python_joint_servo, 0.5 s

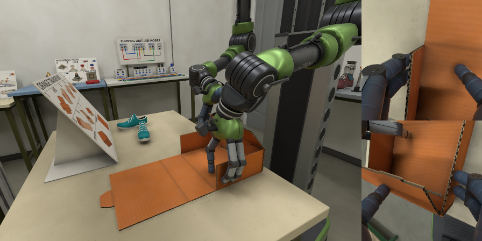R joints -7 -12 88 77 -68 58, 432 -17 865, 37 49 -79, 11 -87 -49, 88, tips 0 -54 145, 12 51 146, -12 52 147. L joints -10 12 68 28 -73 80, 550 121 812, 20 20 -96, -15 -96 -24, 48, tips 0 55 145, 12 -11 147, -12 -11 148. Torso joints 758. Base. Camera 843 359 1086, -55 -77 -34, -80 59 -5
right.servo_j([-0.115, -0.212, 1.538, 1.347, -1.188, 1.018])
right.gripper.move(0.088)
right.move_thumb(0.000, -0.054, 0.145)
right.move_index(0.012, 0.051, 0.146)
right.move_middle(-0.012, 0.052, 0.147)
left.servo_j([-0.177, 0.202, 1.189, 0.483, -1.268, 1.401])
left.gripper.move(0.048)
left.move_thumb(0.000, 0.055, 0.145)
left.move_index(0.012, -0.011, 0.147)
left.move_middle(-0.012, -0.011, 0.148)
torso.move(0.758)
base.move(0.000, 0.000, 0.000)

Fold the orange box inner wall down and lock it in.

right.servo_j([-0.327, -0.194, 1.608, 0.973, -0.836, 1.577])
right.gripper.move(0.086)
right.move_thumb(0.000, -0.053, 0.146)
right.move_index(0.012, 0.050, 0.147)
left.servo_j([-0.191, 0.206, 1.165, 0.458, -1.254, 1.409])
left.gripper.move(0.034)
left.move_thumb(0.000, 0.053, 0.146)
left.move_index(0.012, -0.004, 0.144)
left.move_middle(-0.012, -0.001, 0.144)
